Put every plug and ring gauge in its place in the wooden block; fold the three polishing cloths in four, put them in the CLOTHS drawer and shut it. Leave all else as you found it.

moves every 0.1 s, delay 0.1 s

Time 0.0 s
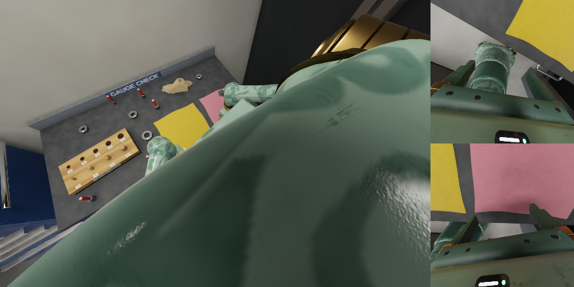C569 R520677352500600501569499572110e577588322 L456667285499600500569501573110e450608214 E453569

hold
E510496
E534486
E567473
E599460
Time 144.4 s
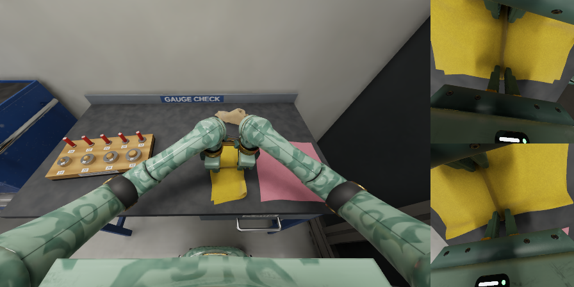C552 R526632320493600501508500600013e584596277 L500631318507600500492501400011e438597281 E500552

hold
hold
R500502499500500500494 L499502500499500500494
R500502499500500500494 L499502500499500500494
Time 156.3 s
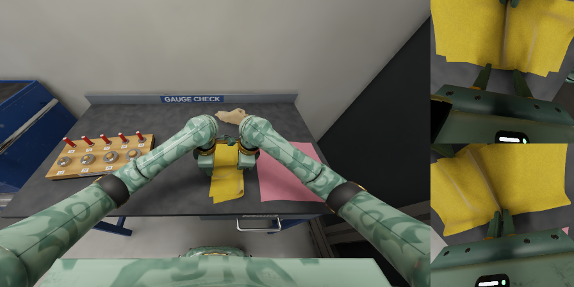C552 R526632320493600501508499600007e584596276 L494629318503600500496501400046e433594284 E500552

hold
L499500500500500501500
hold
hold
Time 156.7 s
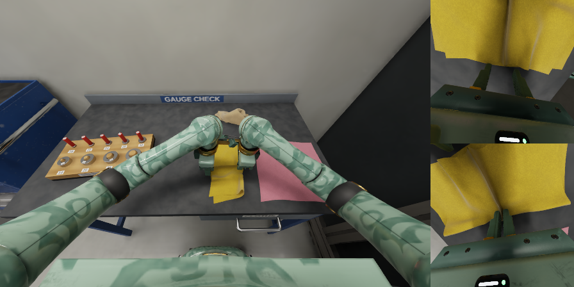C552 R526632320493600501508499600007e585596276 L493629318499600500496500400046e433593285 E500552

L501501500500500501495
L502503501500499501492
L501505501500499501500
L501505500500499501500
L501505500
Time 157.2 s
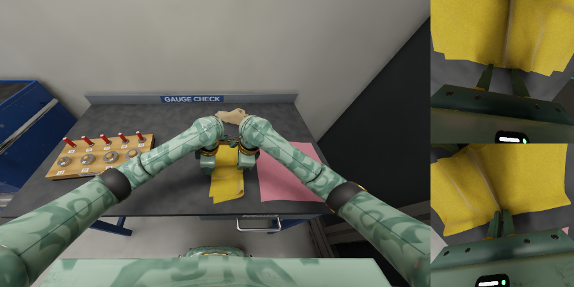C552 R526632320493600501508499600007e584596276 L494631318497600500497500400038e434593285 E500552

L500504500
hold
hold
L500502500500500500490
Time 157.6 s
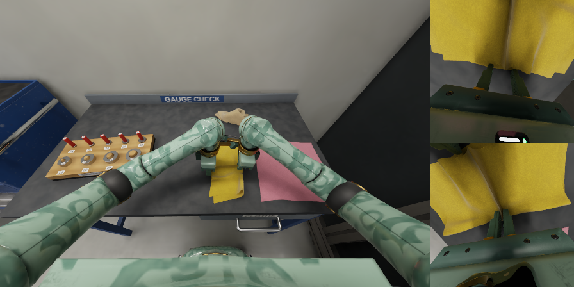C552 R526632320493600501508499600007e584596276 L494632318497600500498500400038e434594284 E500552

L500502500500500500490
hold
hold
L500502499500500500493
hold
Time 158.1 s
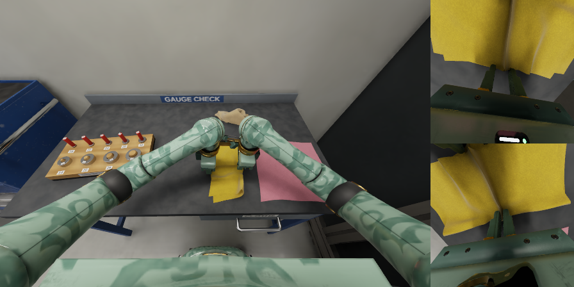C552 R526632320493600501508499600007e585596276 L494632319497600500498500400028e434594284 E500552

hold
hold
L499502500499500501490
L499502500499500501490
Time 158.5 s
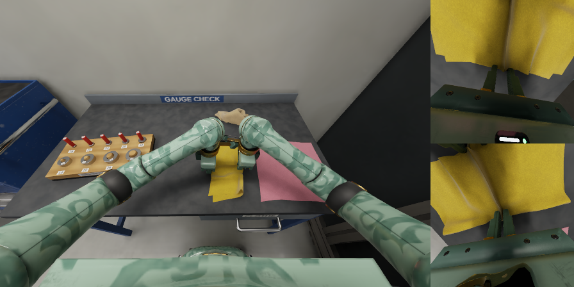C552 R526632320493600501508499600007e585596276 L494632318497600500498500400013e434594284 E500552

L500502499500500500500
hold
L499502499500500500495
hold
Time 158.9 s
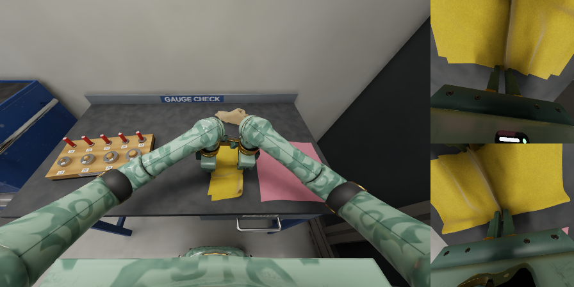C552 R526632320493600501508499600007e585596276 L494632318497600500497500400013e434594284 E500552

hold
L500502500
L500502500500500500495
hold
hold
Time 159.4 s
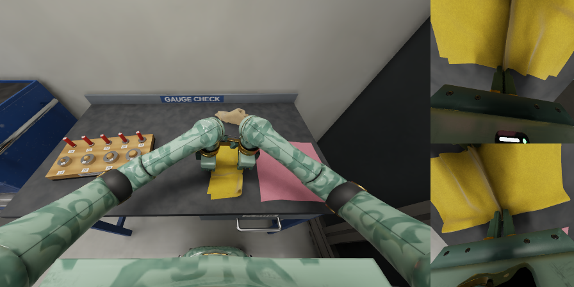C552 R526632320493600501508499600007e585596276 L494632318497600500497500400002e434594284 E500552

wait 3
R500496499 L500496500
R500489498 L500489500
R501482498 L500482500e494483515
R501478498 L500478500e492476519
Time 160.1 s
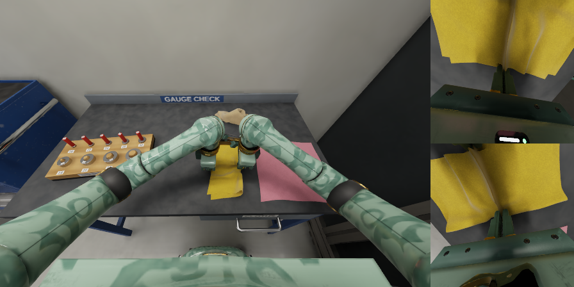C552 R526630319493600501508500600005e585595277 L494629318497600500498500400002e434592285 E500552

R500476499 L499476500499500501500
R500476499e504485512 L499476500
R500476498 L499476500
R500477498 L499476499
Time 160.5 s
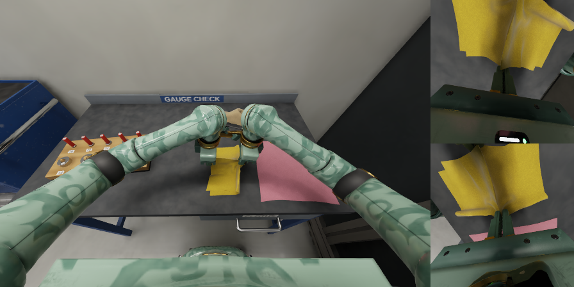C552 R526620319493600501508499600004e588588282 L494619318497600500497500400002e431582293 E500552

R499477499 L498477499e493473514
R498477498 L497477499
R495478497 L495477499
R493478496 L492478498
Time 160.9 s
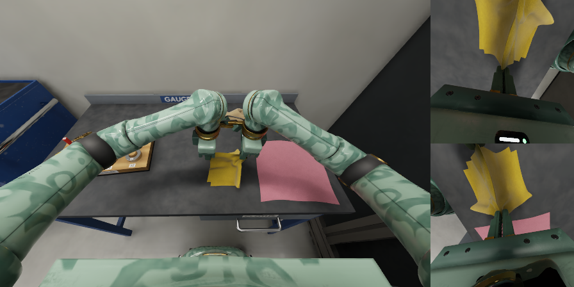C552 R525609318493600501508499600004e590580288 L494609318497600500497500400002e428571299 E500552

R491478496 L490479497
R490480496e493483511 L489480496
R491484496e493488509 L490484496
R494489497 L492489497
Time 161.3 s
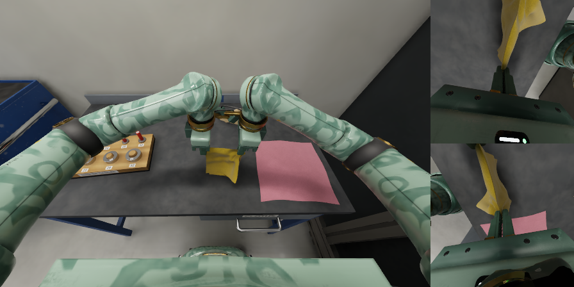C552 R521599317493600501508500600004e588570294 L489599317497600500497500400002e423562301 E500552

R497494498 L496494499
hold
hold
hold
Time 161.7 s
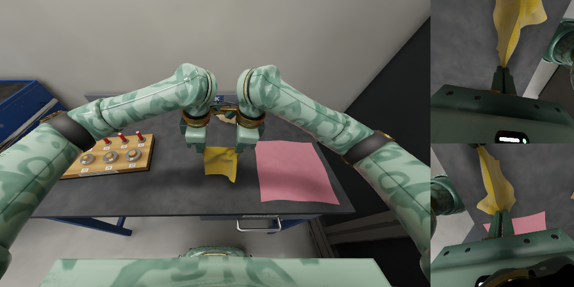C552 R520597316493600501508500600004e587569295 L488596316497600500497500400002e422560301 E500552

hold
hold
hold
hold
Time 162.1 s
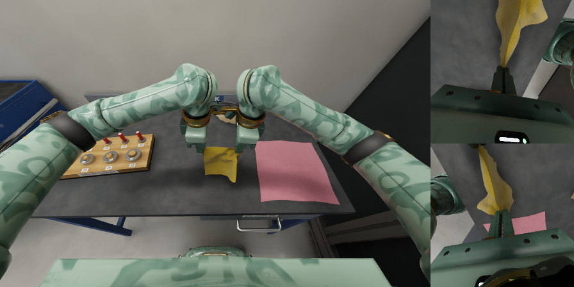C552 R520597316493600501508500600004e587569295 L488596316497600500497500400002e422560302 E500552

hold
hold
hold
hold
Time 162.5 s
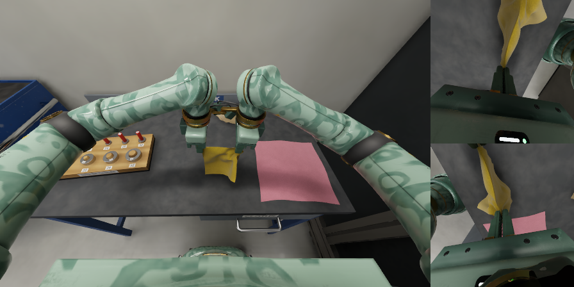C552 R520597316493600501508500600004e587569295 L488596316497600500497500400002e422560301 E500552

hold
hold
hold
hold
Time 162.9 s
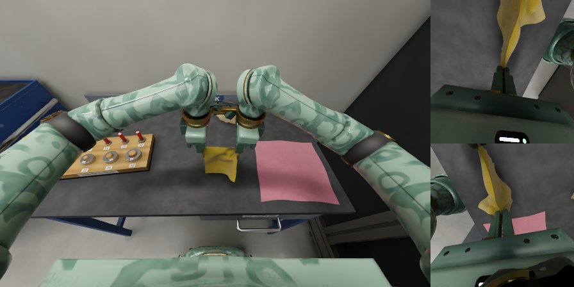C552 R520597316493600501508500600004e587569295 L488596316497600500497500400002e422560301 E500552

hold
hold
hold
hold
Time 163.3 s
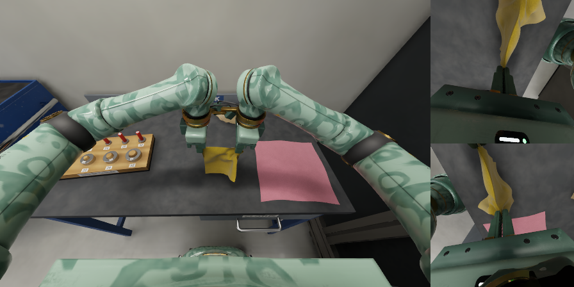C552 R520597316493600501508500600004e587569295 L488596316497600500497500400002e422560301 E500552

hold
hold
hold
hold
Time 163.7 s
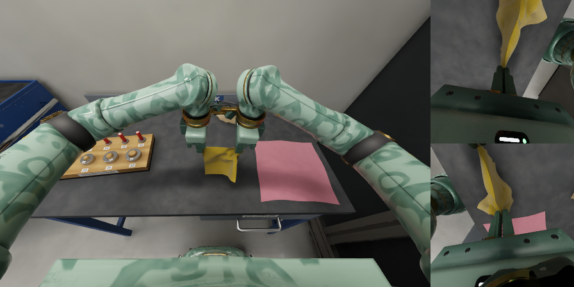C552 R520597316493600501508500600004e587569295 L488596316497600500497500400002e422560301 E500552

hold
hold
hold
hold
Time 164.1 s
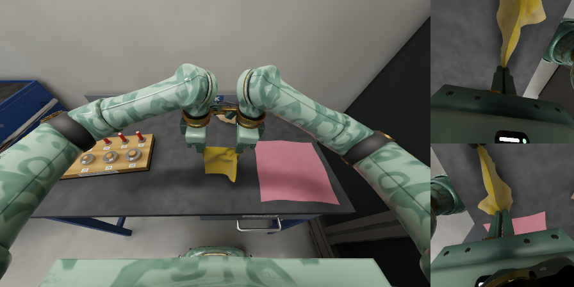C552 R520597316493600501508500600004e587569295 L488596316497600500497500400002e422560301 E500552

hold
hold
hold
hold
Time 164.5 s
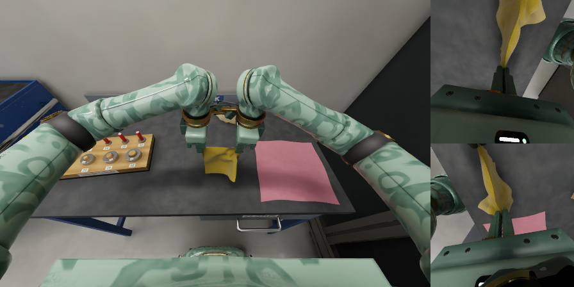C552 R520597316493600501508500600004e587569295 L488597316497600500497500400002e422560301 E500552

hold
hold
R495500495500499500500 L494500495
R489500490500498501500 L488500490500499499500
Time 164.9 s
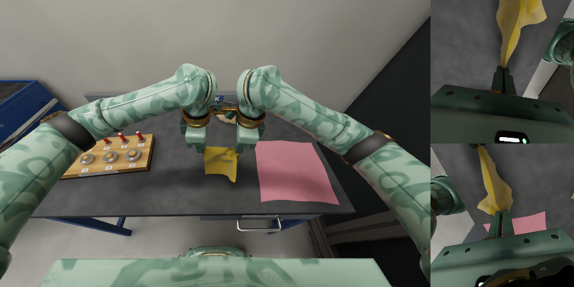C552 R520597316493600501508500600004e587569295 L488597316497600500497500400002e422560301 E500552

R483499485500498501500 L483499485500499498500
R480499482500498502500 L480499482500500498500e477505490
R479499482500498502500 L478500482499500498500
R478500482500498502500 L478500483499499498500
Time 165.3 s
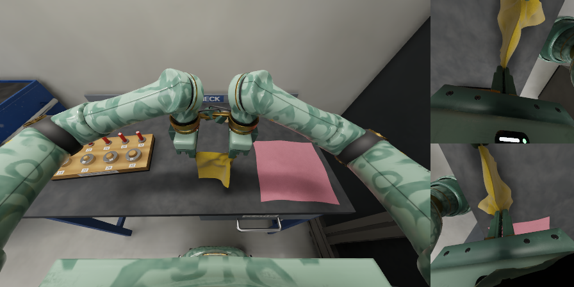C552 R513597311490600501505500600004e583569296 L481597311499600501498501400002e413561298 E500552

R477500483500498502500e482506503 L478500484499499498500
R477500483500497502500e480506502 L478499484
R476499484500498502500e479503502 L477499484500500499500
R476499485e478501503 L476500485500499499500
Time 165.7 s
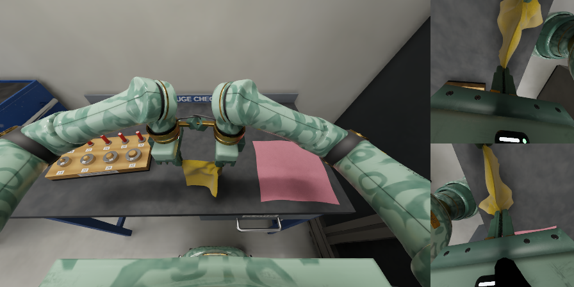C552 R502597302487599500501500600004e573571298 L470597303503600500499500400002e399563291 E500552

R475500485500499501500 L475500486
R474500485 L474500486
R474500485 L474500486
R475501486 L474501486e477501477
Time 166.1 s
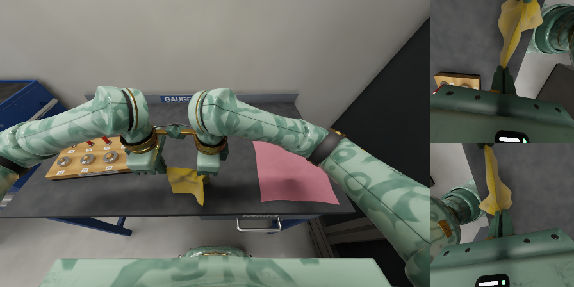C552 R490597296486599500501500600004e563571299 L459597296504600500500500400002e388562282 E500552

R476501488 L475501489
R477502490e475503497 L477503492
R477506496e476508494 L477507496
R478512502e479512492 L477512501
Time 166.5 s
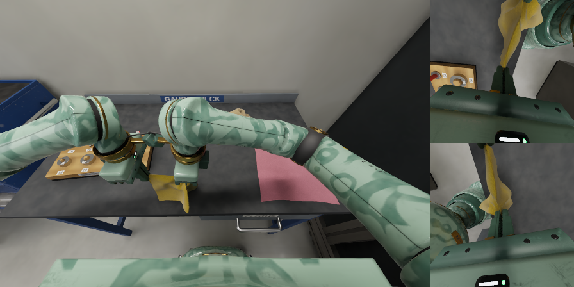C552 R480598292486599500500500600004e552572298 L448598292504600500500500400002e379563271 E500552

R484515509e486515490 L484515509
R491517515 L491517515500500500500
R496517520 L496518519
R498517522 L499518522
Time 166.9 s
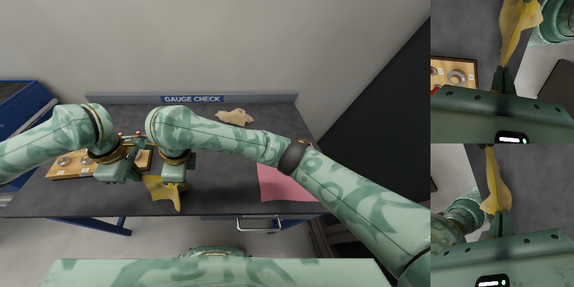C552 R474606297486599499500501600004e548579294 L442605297504600499500499400002e378568266 E500552

R499518521 L500517522
R500518521e497516489 L500518521
R500518520 L501518520
R500519520 L501518520
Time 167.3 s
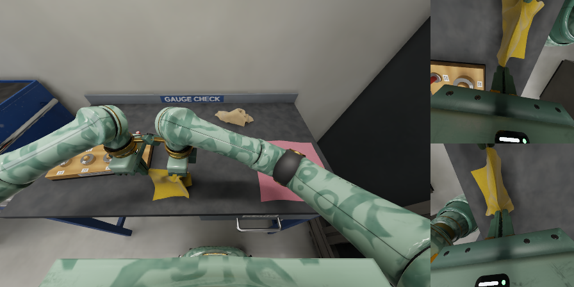C552 R473612305486599499500501600004e547583291 L442612305504600499500499400002e381572267 E500552

R501518520 L501518520
R501518521 L501518520e514517503
R500518521 L502517521
R500517521 L502517521
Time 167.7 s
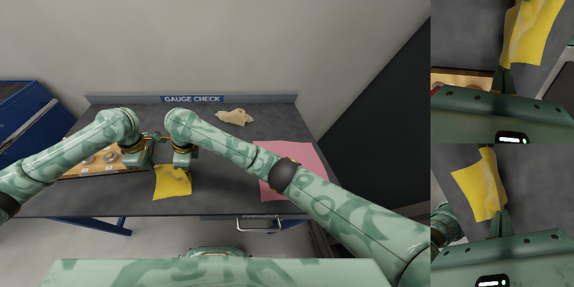C552 R474622315486599499500501600003e544587288 L442621315504600499500499400002e387580269 E500552

R500515522 L501515522
R500514522 L502514522
R500510518 L502510518
R500506513 L501506513
